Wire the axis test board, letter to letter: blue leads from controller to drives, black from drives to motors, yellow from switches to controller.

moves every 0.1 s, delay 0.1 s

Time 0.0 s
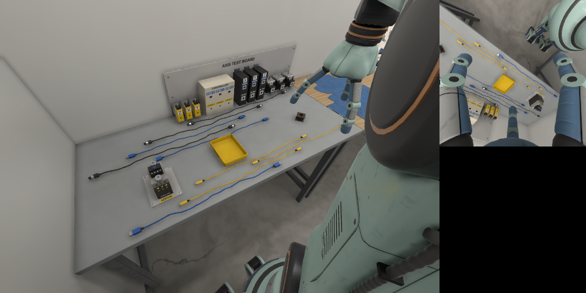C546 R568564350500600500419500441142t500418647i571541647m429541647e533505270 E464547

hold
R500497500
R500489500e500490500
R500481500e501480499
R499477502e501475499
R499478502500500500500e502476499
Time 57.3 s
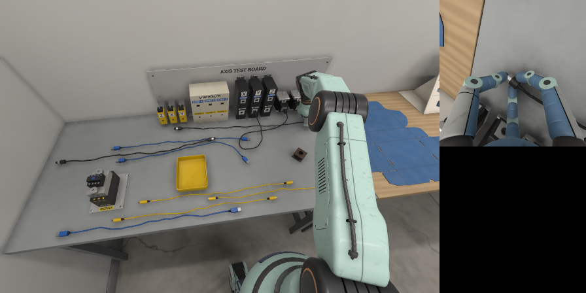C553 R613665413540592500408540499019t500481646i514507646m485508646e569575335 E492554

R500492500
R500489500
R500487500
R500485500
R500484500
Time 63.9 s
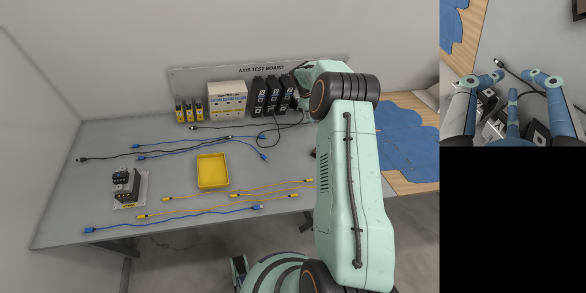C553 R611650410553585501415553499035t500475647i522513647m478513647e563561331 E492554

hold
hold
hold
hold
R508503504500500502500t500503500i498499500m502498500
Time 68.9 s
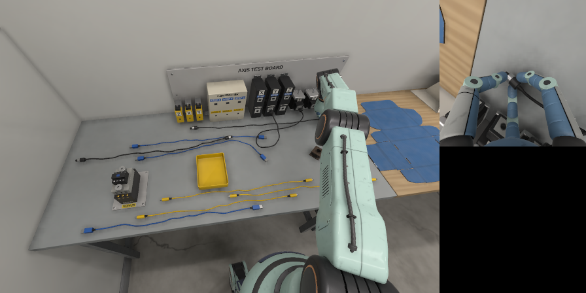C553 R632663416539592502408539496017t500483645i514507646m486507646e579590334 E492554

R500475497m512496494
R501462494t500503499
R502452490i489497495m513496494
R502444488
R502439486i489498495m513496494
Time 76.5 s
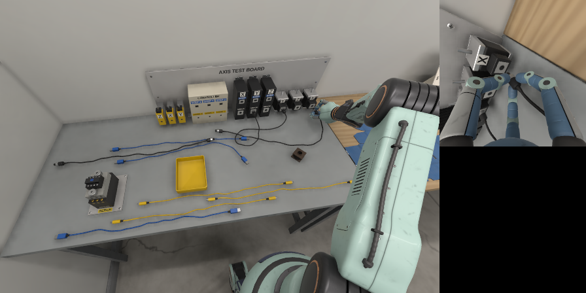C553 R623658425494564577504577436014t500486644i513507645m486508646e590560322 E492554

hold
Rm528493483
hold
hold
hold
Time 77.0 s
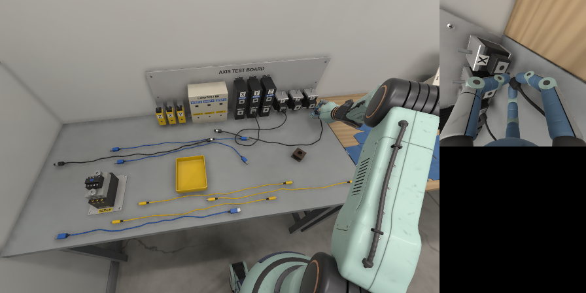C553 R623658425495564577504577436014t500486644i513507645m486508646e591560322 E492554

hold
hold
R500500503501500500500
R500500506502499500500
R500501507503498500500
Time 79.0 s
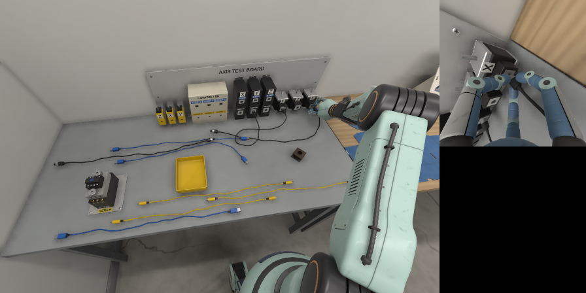C553 R622658431495560580504580440013t500487644i513507645m487510646e590565325 E492554

R497500504501504500500i466490476m533487476
Ri467492478
R499500504
R499501505
hold
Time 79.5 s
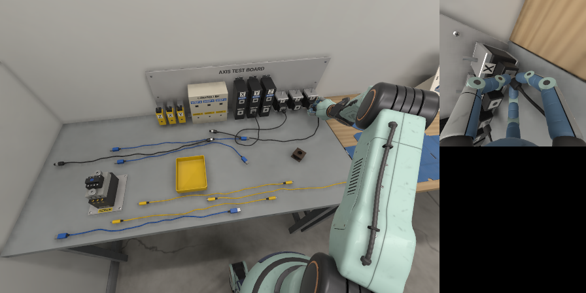C553 R622658432498559580502580441013t500488644i513507645m487510645e589564325 E492554

Ri467492478
hold
R499500504t500505498i467493478
Rt500506497i464491474m537483468
Rt500514492i458485462m543478456
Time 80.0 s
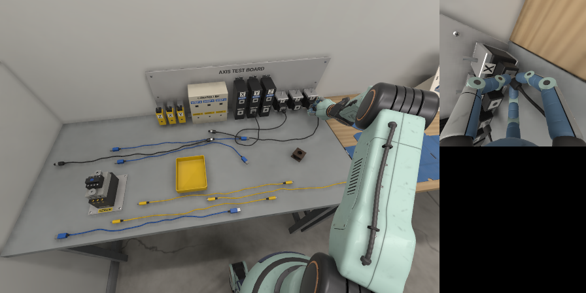C553 R622658432498559580502580441013t500488644i513507645m487510645e589564325 E492554

Rt500515491i457485460m543478454
R499500505m541480460
R499500507i458487463m540480461
R498500508t500513493
R498500508
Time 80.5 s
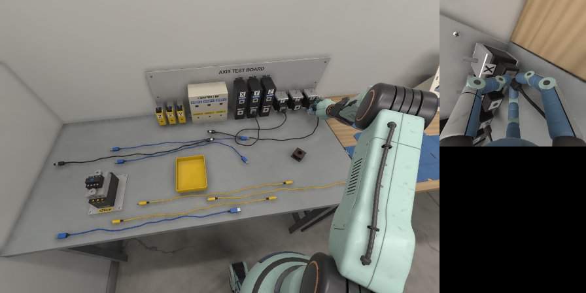C553 R622658433498560580502580440012t500489643i512507645m487510645e589565325 E492554

R498501510
R498501511
R498500511t500522484i463478466m537476466
R498500510
R498501510
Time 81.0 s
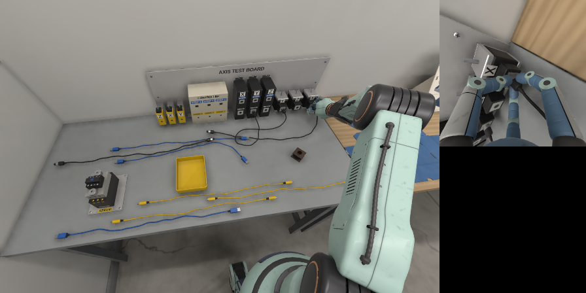C553 R622658434498560580502580440011t500491641i513506645m487511645e589566326 E492554

R498501510
hold
Rt500518488i464487469
hold
hold
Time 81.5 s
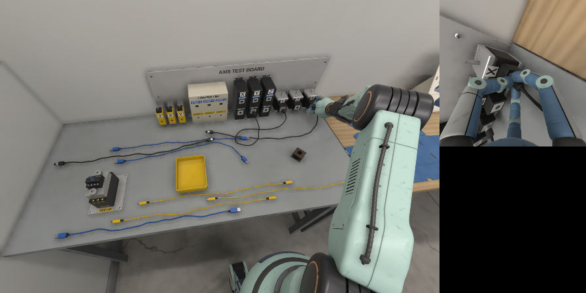C553 R622657435498559580501580441008t500493640i512499643m489513645e589566326 E492554

hold
hold
hold
hold
hold
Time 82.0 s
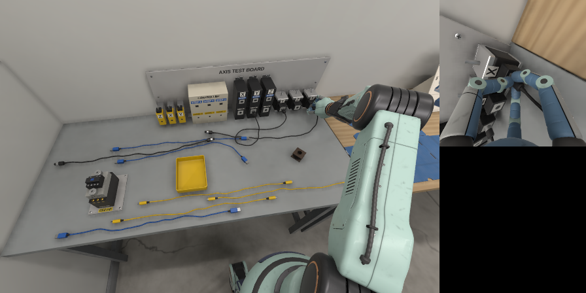C553 R622657435498559580501580441008t500493640i512499643m489514645e589566326 E492554

hold
hold
hold
hold
hold
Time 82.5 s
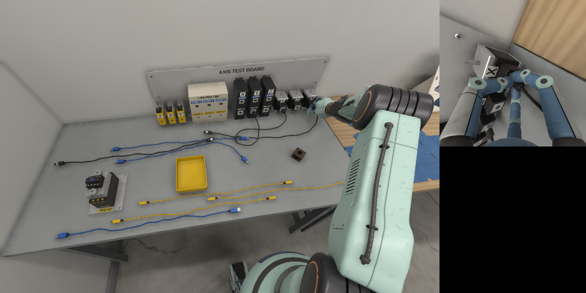C553 R622657435498559580501580441008t500493640i512499643m489514645e589566326 E492554

hold
hold
hold
hold
hold
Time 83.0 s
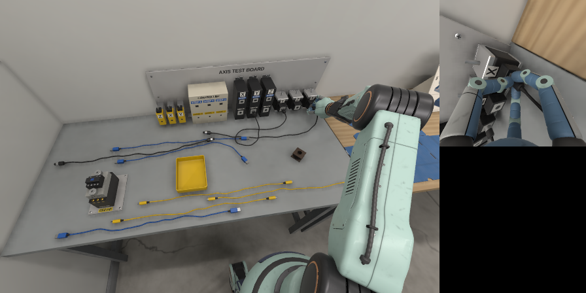C553 R622657435498559580501580441008t500493640i512499643m489514645e589566326 E492554

hold
hold
hold
hold
hold
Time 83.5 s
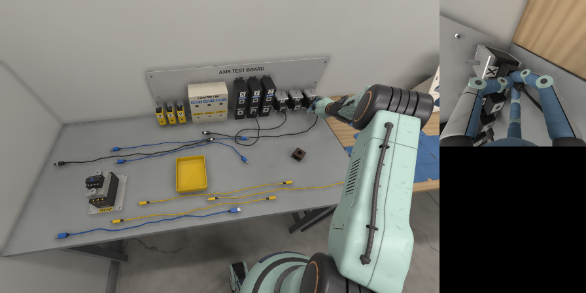C553 R622657435498559580501580441008t500493640i512499643m489514645e589566326 E492554

hold
hold
hold
hold
hold
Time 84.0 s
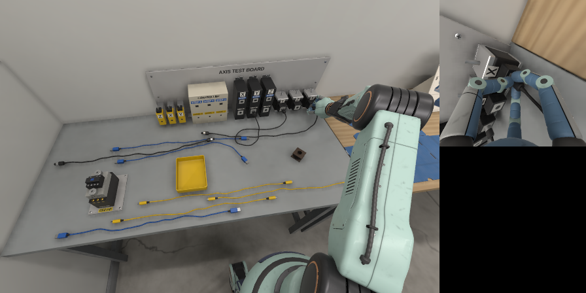C553 R622657435498559580501580441008t500493640i512499643m489514645e589566326 E492554

hold
hold
hold
hold
R499502505t500512493i475490482m526481481
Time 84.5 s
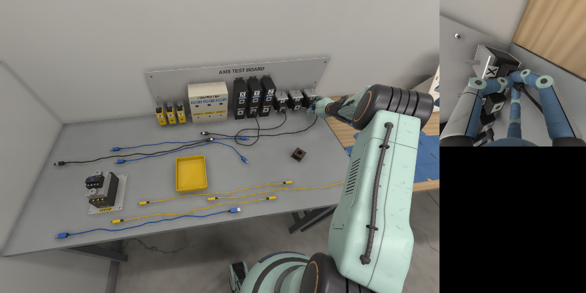C553 R622657435498559580501580441008t500493640i512499643m489514645e589566326 E492554

R500502503t500503499i493498497m507495497
R500502501t500499500i501501500m499501500
R500502500t500496500i503503500m497501500
R500502498t500493501i507506501m495501500
R501501497t500486504i510510502m493500500
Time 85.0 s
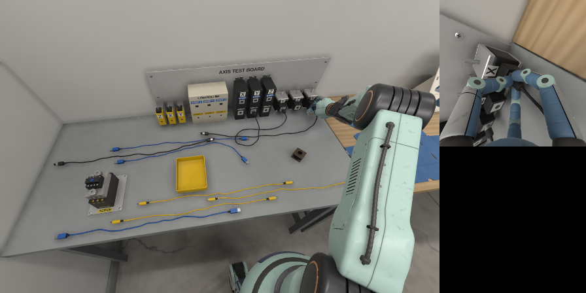C553 R622658433498559581502581441015t500490640i516500643m486515645e589565325 E492554

R501499496t500482506i509513503m493498501
R500496495t500481507i504509502
R500491491t500481507i500505502m497498501
R498485486t500482506
R487483477497500502500t500497501
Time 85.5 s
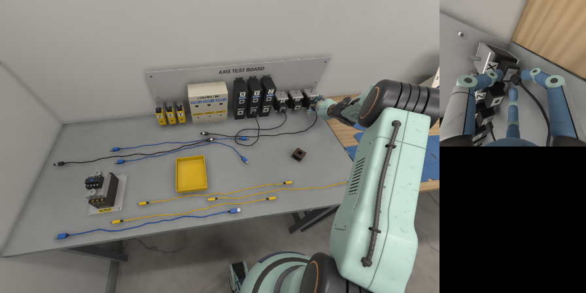C553 R622654428498559581502581441040t500467648i522512647m479513646e589559323 E492554

R472482472494501503500t500507499
R456485474492503504500t500510498
R446490477490506506500t500509499i496498500m504497500
R442494481489511506500t500507499
R440496483488515506500t500509497i488493495m511494496
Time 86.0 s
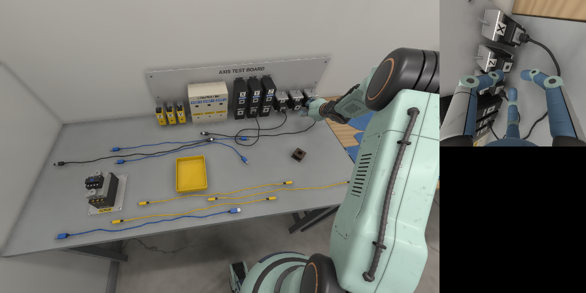C553 R599648416500570572489571431029t500477647i520511647m481511647e574540317 E492554

R439497484488518506500t500502499i497499499m502499499
R438498484488521505500t500500501i501501500m499501500
R441499484489521504500m496502502
R441500484490521503500t500500501
R442500484492521502500
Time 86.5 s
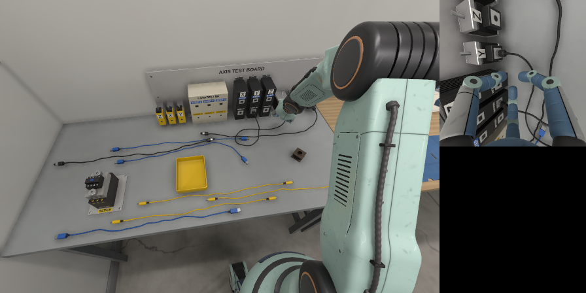C553 R567647407517583553456554429025t500479647i517510646m483510646e552532313 E492554

R440499485492522502500
R441498485493522502500
R441499486494523502500
R441499486494524502500
R442498486494523501500
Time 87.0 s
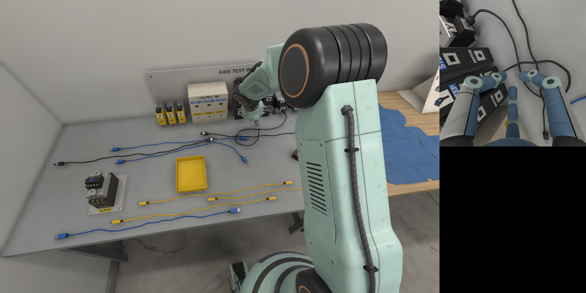C553 R534646398532589532426545449025t500480647i518511646m482510647e532535313 E492554

R442498486495523501500
R441499486496522501500
R442499486496518501500
R443500485497513501500
R444503485498506501500
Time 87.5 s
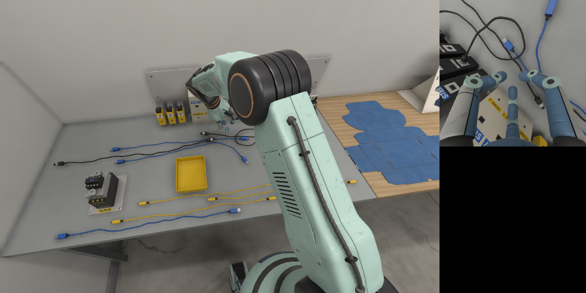C553 R502645389539591512412540476025t500480647i518511646m482510647e515546315 E492554

R447508486
R459514489499498501500
R472520493499497501500
R486521497
R496520499
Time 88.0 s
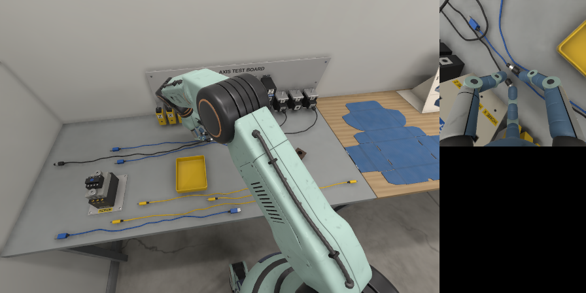C553 R482653384538592511412539474025t500480647i518511646m482510647e504555315 E492554

R501512500
hold
hold
hold
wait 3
R502504502500499500500
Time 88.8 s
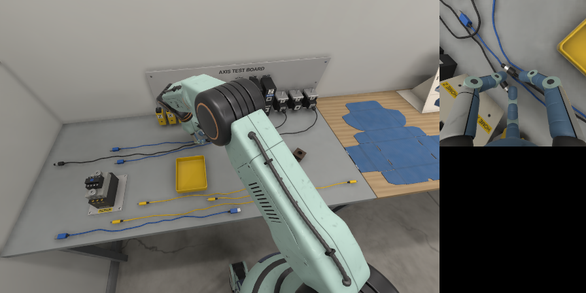C553 R483657384537592511412539474025t500480647i518511646m482510647e503557315 E492554

R504509504500498500500
R506513504
R506514503500499500500
R505513502
R504509501
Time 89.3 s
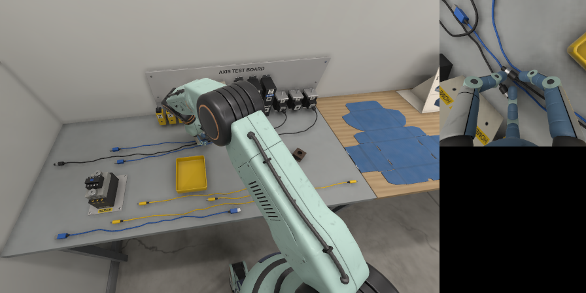C553 R485663386537592512412539471025t500480647i518511646m482510647e504560317 E492554

R502507501
R501505500
R500503500
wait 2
R502502500
R504503501
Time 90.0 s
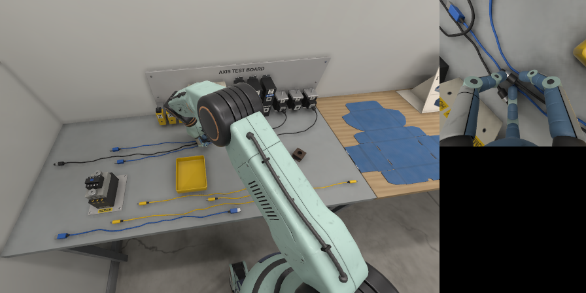C553 R486665386537592512412539472025t500480647i518511646m482510647e504561318 E492554

R505503502
R505503501t500499500
R504503501
R504503501i497498500m504498500
R504503501
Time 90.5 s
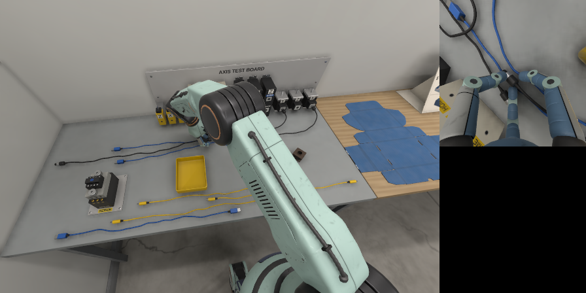C553 R488665387537592512412539472025t500480646i518511646m483510646e505560318 E492554

R504502501i496498500
Ri496498500m498501500
R503502500t500501500i499499500m501499500
Rt500504499i495497498m505497498
R502502501t500508497i491495495m510494496
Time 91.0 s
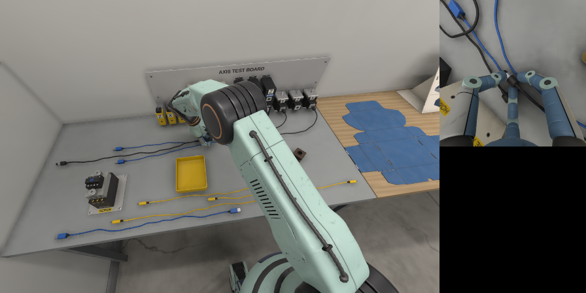C553 R489665387537592512412539472021t500480646i515509647m485509646e506560319 E492554

Rt500508497i489494494m511493495
Rt500508497
R501499500
R501497500
R500494500
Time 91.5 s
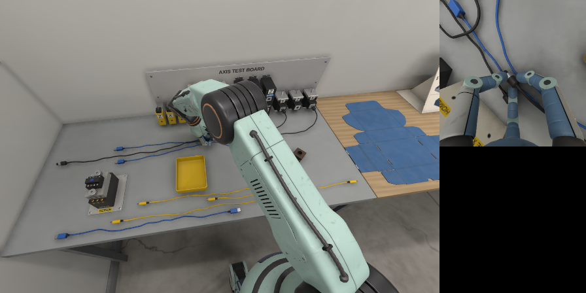C553 R490665387537592512413539472017t500482646i514507646m486508646e506560318 E492554

R500492500
R500489500
R500487500
R500485500
R500484500
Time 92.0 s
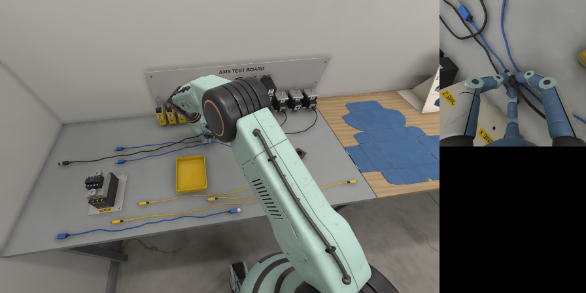C553 R490659387537592512412539472016t500484645i514507646m486507646e507556317 E492554

R500487500
R500490500
R500494500
hold
hold
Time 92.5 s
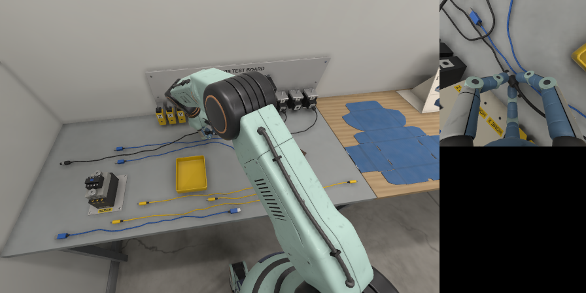C553 R490654387537592512412539472016t500484645i514507646m486507646e507554316 E492554

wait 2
R511494502500501500500
R524487504t500510495i485492491m516492491
R539486507501500500500t500514493i480489487m521489487
R550490508501497500500i479489487
R557494509501489501500i479490487m521489486
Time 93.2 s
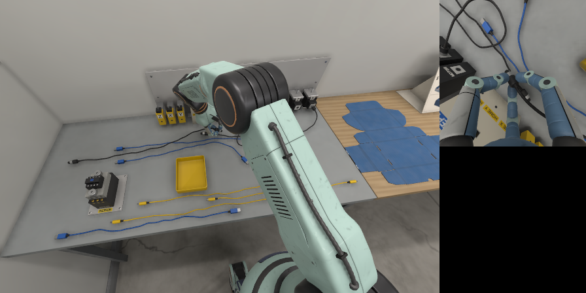C553 R502649390537592513412539472014t500484645i514506645m487507645e516546316 E492554

R559496509502482501500
R558497508503477501500
R555499508504473501500
R554500508505472501500
R554500507507473501500
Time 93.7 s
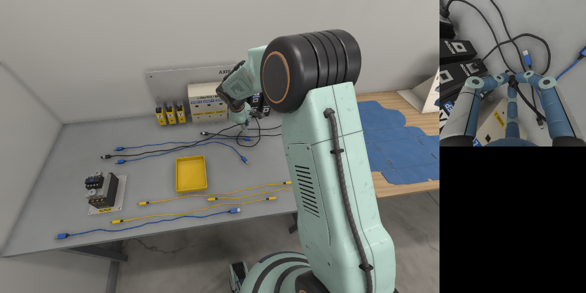C553 R533648395526592531429540442014t500485645i513506645m487506645e536532312 E492554

R555500507508474500500
R557500508510474499500
R558500509511474498500
R556500509512475497500
R556500509514476496500
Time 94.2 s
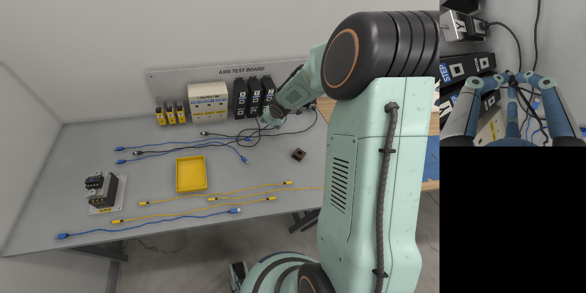C553 R564648400507584554465553423014t500485645i513506645m487506645e555529310 E492554

R558501510516477495500
R558502510517480495500
R559506511517482494500
R554514514515486494500
R545521519512491495500
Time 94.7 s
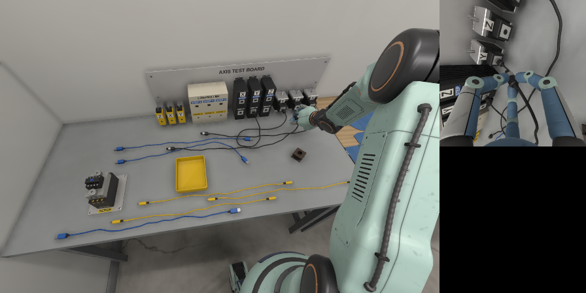C553 R595650406489565575501576434014t500485645i513506645m487506645e579540315 E492554

R524520527508495496500
R507515533506496497500t500514493i479492488
R498510530
R496506522
R496502512
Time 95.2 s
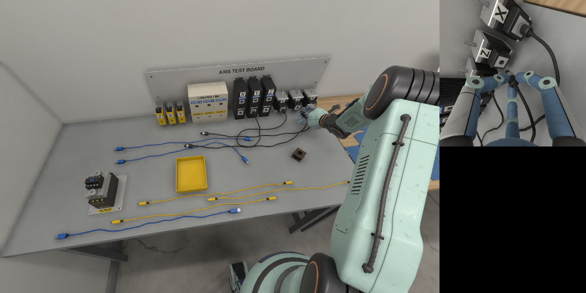C553 R604658420485557581511582444013t500485645i513506645m487506645e585555322 E492554

hold
hold
hold
hold
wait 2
R500501502503500500500
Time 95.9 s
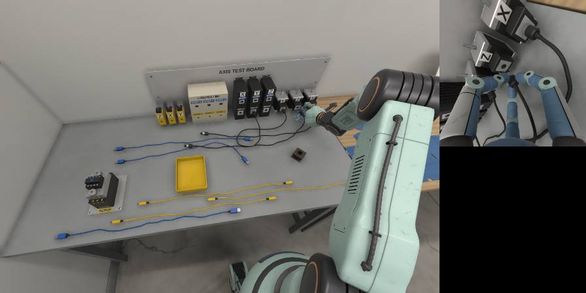C553 R603658422486557581510582444013t500485645i513506645m487506645e584556323 E492554

R499502504505500500500
R499502505505500500500
R499501505505500500500
R500501505
R500500505
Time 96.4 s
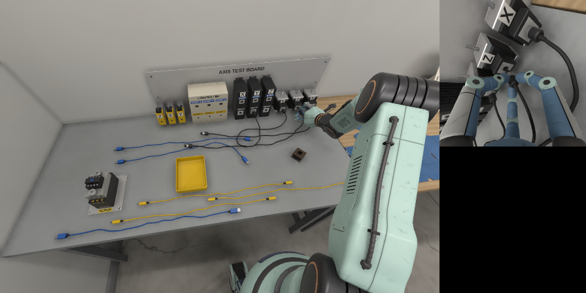C553 R603659424486551585510586450013t500485645i513506645m487506645e585559324 E492554

R499499505
R499500504
R499500503
R499500504
R499500505
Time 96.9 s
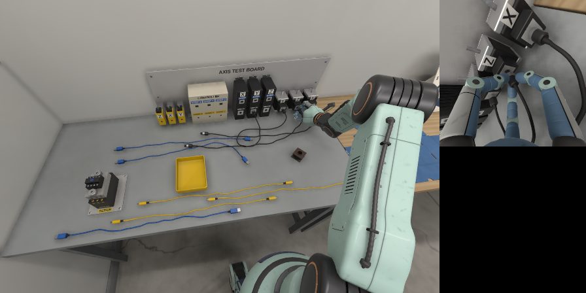C553 R602659426486550585510586451013t500485645i513507645m487506645e584560325 E492554

R499500505
R499500505
hold
hold
hold
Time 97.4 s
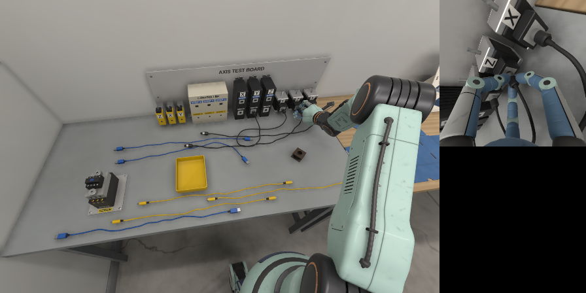C553 R602659427486550585510586451013t500486644i513507645m487507645e584560325 E492554

Rt500520488i470484477m531483475
Rt500526482i464480467m537480465
R499501504m538480465
R499501505i463480466
R499501506
R499501508
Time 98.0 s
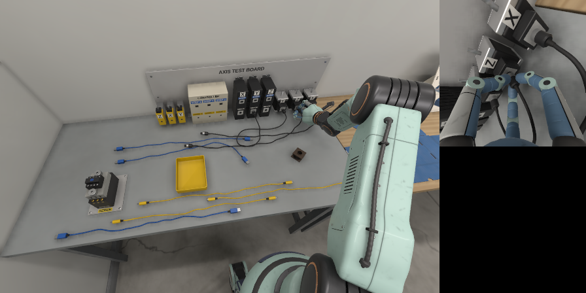C553 R602659428486550585510586451012t500488643i512507645m488508645e584561326 E492554

R499500509
R498500509
R498500510
R498501511i464478467m536478466
R498501512
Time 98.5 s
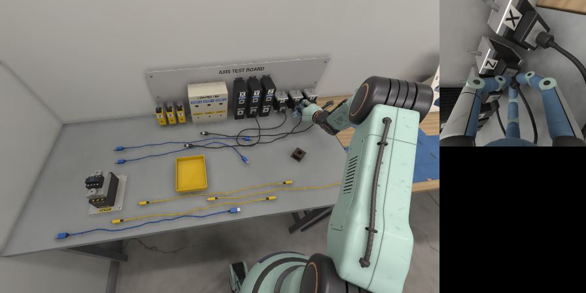C553 R602658429486551585510586450011t500489642i512508645m488508645e584562327 E492554

R498501511
hold
hold
R499501507t500518489i471482478m530482477
R499501505t500506497i489493494m511493494
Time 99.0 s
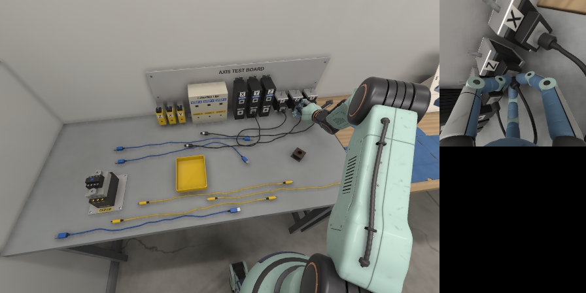C553 R602658430486551585510586450011t500489642i512508645m487508645e584562327 E492554

R499501503t500499500i500501500m499500500
R499501501t500497500i502501500m498501500
R500501499t500495500i503502500m497502500
R500501497t500490502i506503500m494503500
R501500496t500488504i507503501m493503501
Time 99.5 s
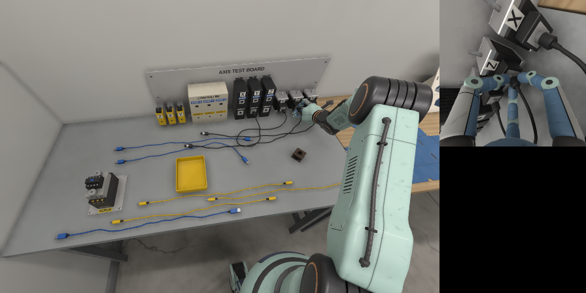C553 R602659429486550585510586451019t500484643i516510645m484510645e584561325 E492554

R501497495t500493503i505502501m495502501
R502493492t500496503
R502490488
R503484481
R503479475
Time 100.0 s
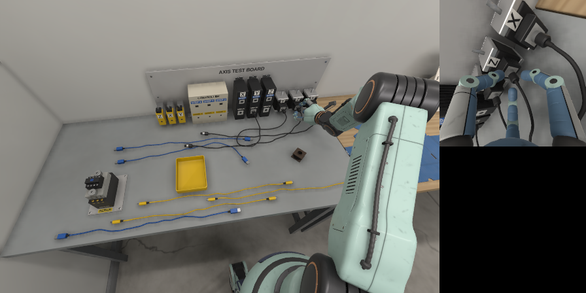C553 R603655424486550585510586451033t500475647i521512646m479512646e584554322 E492554

R504476474
R505477474
R503480478
R503485483
R501492491
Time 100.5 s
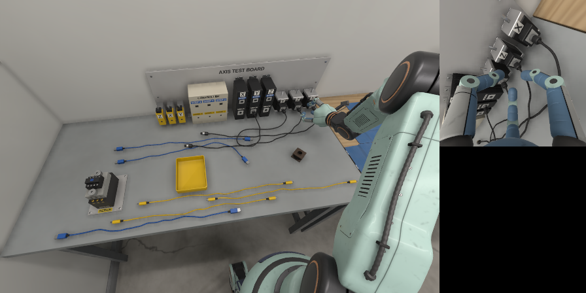C553 R605643411486550585510586451033t500475647i521512646m479512646e584541314 E492554

R500498497
hold
hold
B500502500
B500506500
